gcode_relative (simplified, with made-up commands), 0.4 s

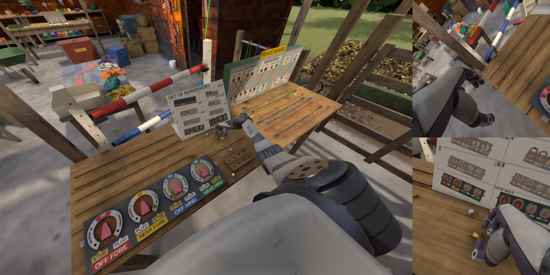R 596 -457 881, 1 47 -88, 100 1 2, 14, tips 17 27 106, 17 68 107, 6 44 74, -10 40 66, -22 39 60. L 530 400 1196, 0 0 -100, -94 34 0, 67, tips 15 -6 124, 24 -87 126, 6 -88 125, -10 -41 66, -22 -39 60. Base. Camera 115 -44 1573, 55 -37 -75, -55 -83 0

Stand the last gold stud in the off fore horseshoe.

T1 G91 G1 X-0.2 Y9.4 Z-4.3 A0.0 B0.0 C0.5 S14.1
